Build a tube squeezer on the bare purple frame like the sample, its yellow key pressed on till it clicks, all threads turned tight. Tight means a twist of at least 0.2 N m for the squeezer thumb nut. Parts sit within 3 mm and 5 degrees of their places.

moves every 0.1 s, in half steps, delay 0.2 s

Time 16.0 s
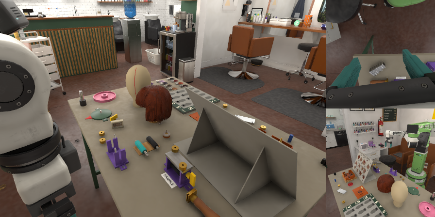C529 R464573293500600500431500572094e386529258

hold
R500496500
R500486500e500488500
R500474500e500474500
R500462500e500462500
R500454500e500456500
R500448500e500452500
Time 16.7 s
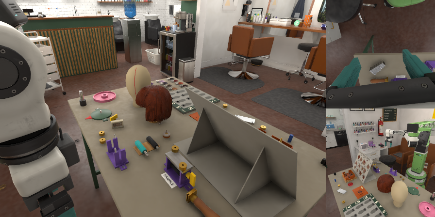C529 R464570293500600500431500572094e386526258

R498450500e500454500
R498452500e500454500
R500452500e500454500
R500454500e500454500
R500458500e500456500
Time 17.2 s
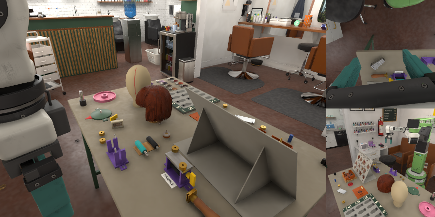C529 R464557293500600500431500572094e386513258

R500456500e500456500
R500456500e500456500
R500458500e500456500
R500458500e500456500
R500456500e500456500
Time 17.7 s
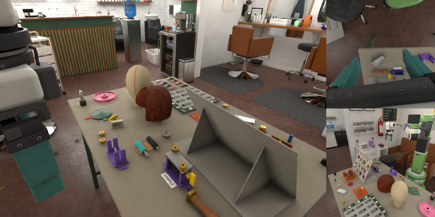C529 R464543293500600500431500572094e386501258

R500458500e500458500
R500466500e500464500
R500478500e500474498
hold
hold
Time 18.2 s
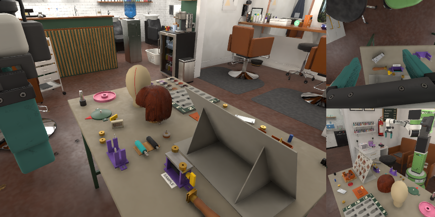C529 R464533293500600500431500572094e386490258

hold
hold
hold
R510508517500494500460
R524520537500488500460
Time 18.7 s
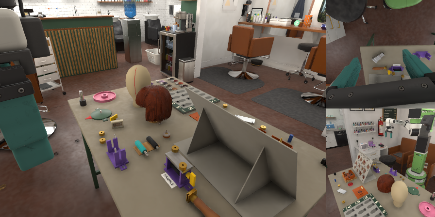C529 R464533293500600500431500572094e386489258

R540536561500482500460
R550546576500476500500e586518506
R557552587500472500500e601520513
R559552589500472500460e603526517
R558552591500472498462e606532526
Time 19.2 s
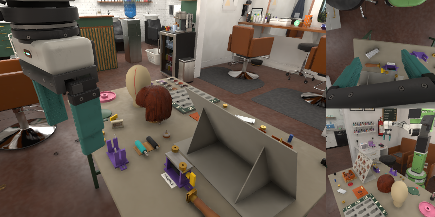C529 R473541307499600500421500561085e400492258

R558554591500472498500e605532534
R554556593500472498500e602532542
R548556594500470500500e596536545
R544556595500470500500
R540558597502470498500
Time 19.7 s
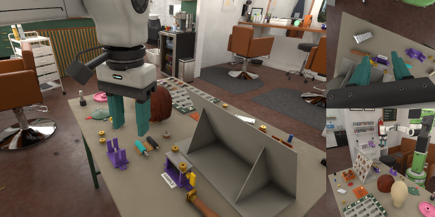C529 R488556332500600500407500538043e428499266

R534560596502468498500e576536559
R529560598500468498500e575534567
R521562601500468498500e571534570
R513562600500468500500
R505560599500468500500
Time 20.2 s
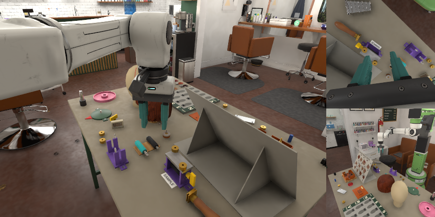C529 R497573358500600500400500509042e451509283

R497562600500468498500
R487564601500466498500
R481564600502466500500
R477564598502468500500e533536580
R475562598500468498500e531532586
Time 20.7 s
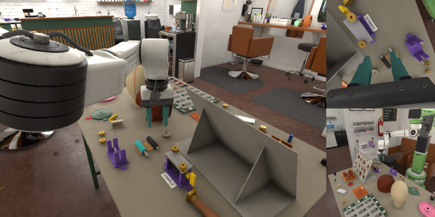C529 R497588383500600499402500482042e466520303

R475564596500468498500e525534587
R478566588500470500500
R485570565502474500500
R489572541502478500500
R496564520500484498500
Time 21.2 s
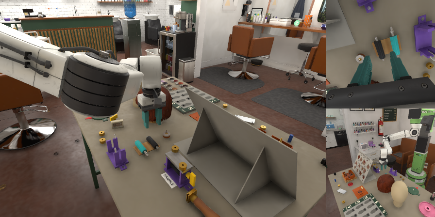C529 R491608410500600499413499451042e474530326

R499548506500490498500
R500524498
R500506498
hold
hold
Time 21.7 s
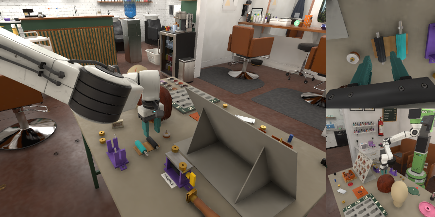C529 R490620414500600500418500442042e473537333

R500518498
R502538496500502500500
R500546496500504500500e493520505
R500542496
R500536498
R500528500
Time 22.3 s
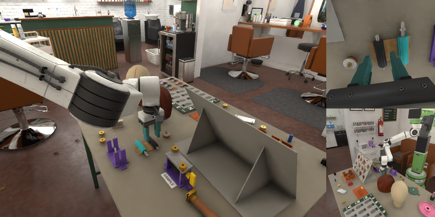C529 R490626414500600500418500443042e472541334

R500514500
hold
hold
hold
R500500500500500500460
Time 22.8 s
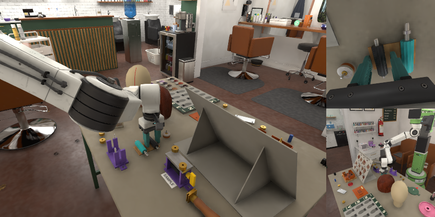C529 R490633413500600500417500444042e470544335

R500500500500500500460
R500500500500500500460
hold
R500498500500500500468
hold
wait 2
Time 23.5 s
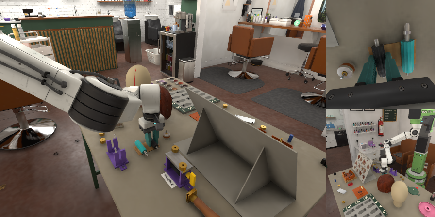C529 R490633413500600500417500444023e470544335

R500486500
R500464500
R500438500
R500416500
R491408493e515450475
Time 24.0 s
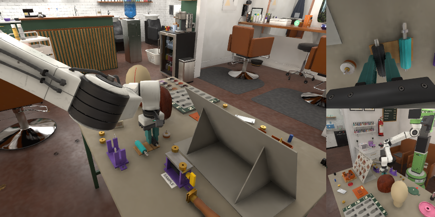C529 R490630413500600500417500444023e471542334

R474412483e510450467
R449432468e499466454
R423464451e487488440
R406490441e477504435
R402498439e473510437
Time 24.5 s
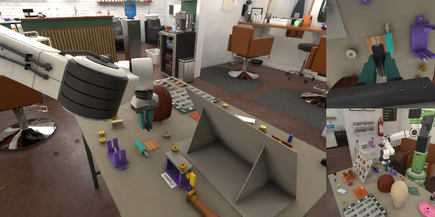C529 R485608410501600500417501444023e473531326

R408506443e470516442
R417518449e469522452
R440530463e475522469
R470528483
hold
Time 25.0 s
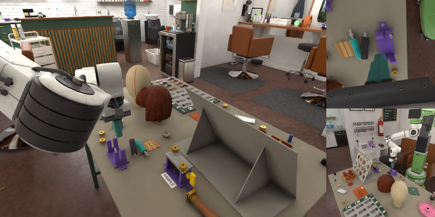C529 R459609393501600500417500444000e466534310

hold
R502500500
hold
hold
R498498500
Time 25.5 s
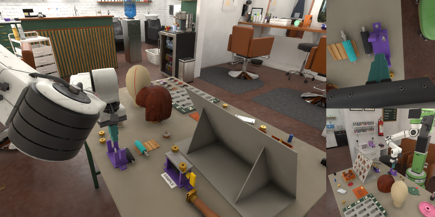C529 R457612392500600500417500444000e464536308

hold
R504504500500500502532
R517514506495502508500
R533524512491504513500
R547536515488506519500
R549538515488508521500
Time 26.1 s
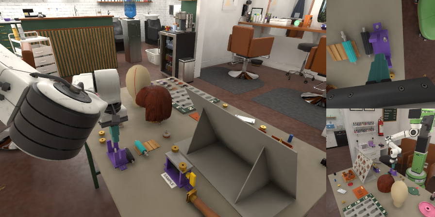C529 R458613393498600498417497444000e465537310

R539530514490506517500
R525518511495504509500
R512508503498502504500
R504502500
hold
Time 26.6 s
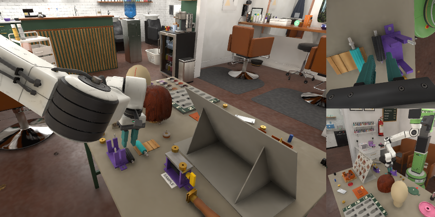C529 R468622396482598490416480450031e469538321

hold
R496518498
R492538495
R492544495
R492540495
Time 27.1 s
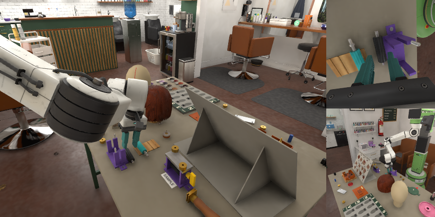C529 R469623396482598489416479450032e469539321

R494532497
R494524497
R498512498
hold
hold
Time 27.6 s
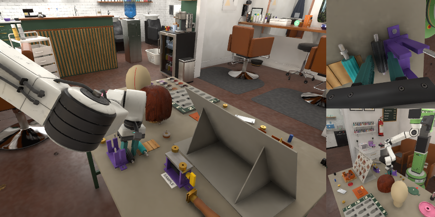C529 R467633395482598489416479450032e467544322

hold
R500500500500500500468
hold
hold
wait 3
R500488502
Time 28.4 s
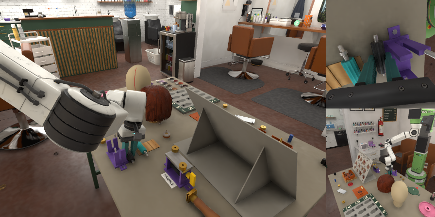C529 R467634395482598489416479450023e466545322

R504472502
R508454503
R509440505502502498500
R508430505502500496500e513460487
R506426503505500492500e512456483
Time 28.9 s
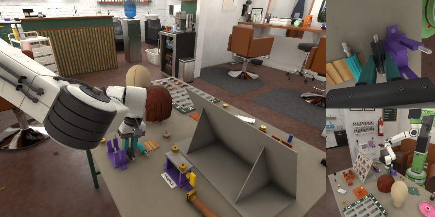C529 R468630396482598489416479450023e467542321

R488432499507498489500e503464472
R464446494510496483500e492480463
R447470490510492483500e484500462
R439494487510492485500e479514468
R449514488507494489500e480522478
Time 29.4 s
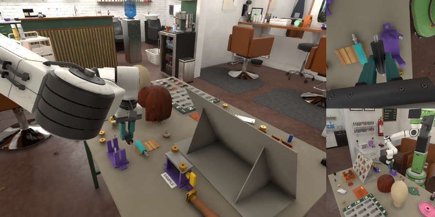C529 R466611396492600495415490448023e469533315

R470524495
R490524499
hold
hold
hold
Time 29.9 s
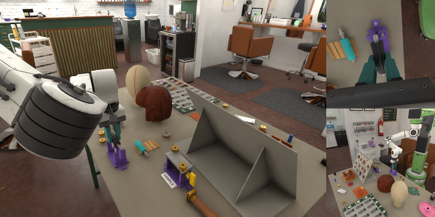C529 R456614394500600500417500444023e465538310

R500516500500498500500
R500530500
R500534500500498500500
R500532500
R500538500
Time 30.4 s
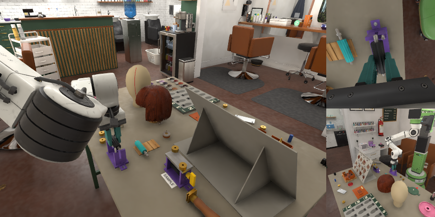C529 R455618394500600500417500444023e464540311

R498544500
R500538500
R500528500
R500514500
hold
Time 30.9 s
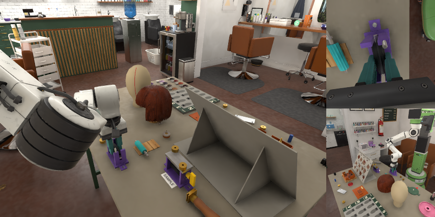C529 R456628394500600500418500443023e462545312

hold
R500502498500500500517
hold
hold
hold
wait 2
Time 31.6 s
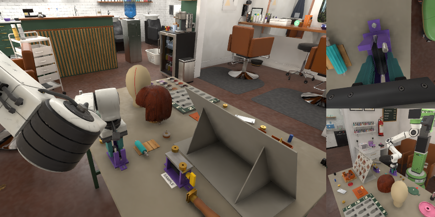C529 R456630394500600500418500443035e462546312

R500486500
R500464500
R500440500
R498420500
R517418510
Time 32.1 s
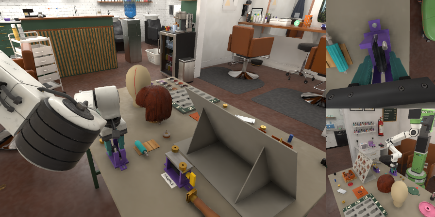C529 R456626394500600500418500443040e462544311

R546434523
R572460538500500500500
R589484546500502500500
R584512544
R563540531
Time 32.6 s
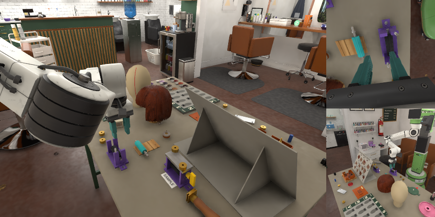C529 R462610397500600500418500443040e468534314

R536554518
R513552508
R504536500
hold
hold
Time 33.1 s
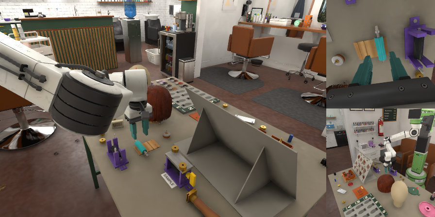C529 R479618406500600500417500444040e470537323

R498500500
hold
R500510500
R500528500500502500500
R498544500
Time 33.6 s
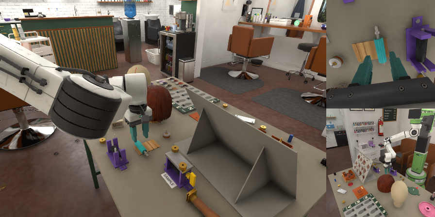C529 R478620406500600500417500444040e470539323

R496548498
R500542498e495514508
R500532500
R500520500
R500510500
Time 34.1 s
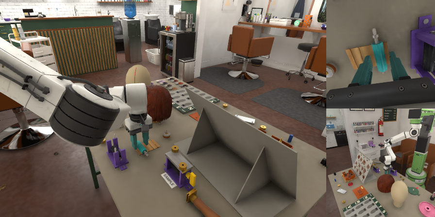C529 R478630405500600500417500445040e468544325

R500502500
hold
hold
hold
R500500500500500500460
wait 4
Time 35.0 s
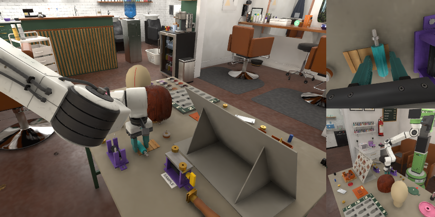C529 R478633405500600500417500445040e468545326

hold
hold
hold
R498494500
R498476500
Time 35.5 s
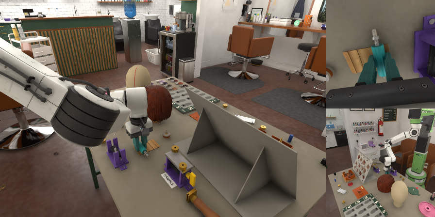C529 R478633405500600500417500445023e468545326

R500454500
R502428498
R498412498
R485408490
R466418480
